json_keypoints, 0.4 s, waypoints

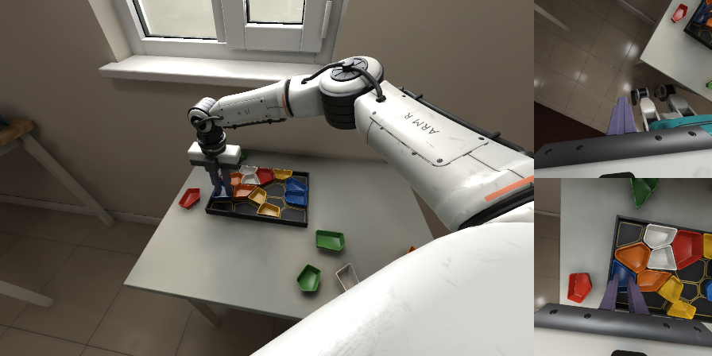R 575 -112 29, 1 0 -100, -59 -81 0, 19. L 326 297 321, 0 0 -100, 0 -100 0, 0. Base. Head -28 46. Camera 141 -38 516, 62 -33 -72, -47 -88 0
{"right": {"points": [574.0, -112.2, 149.0, 586.2, -96.4, 29.0, 563.0, -128.3, 29.0]}, "left": {"points": [325.4, 296.9, 441.0, 325.5, 286.7, 321.0, 325.5, 306.7, 321.0]}, "base": [0.0, 0.0, 0.000], "head": [-0.486, 0.801]}

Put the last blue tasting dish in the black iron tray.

{"right": {"points": [573.8, -112.2, 147.9, 580.4, -104.1, 28.0, 568.6, -120.3, 27.9]}, "left": {"points": [325.6, 296.9, 441.0, 325.7, 286.5, 321.0, 325.7, 306.8, 321.0]}, "base": [0.1, 0.0, 0.000]}
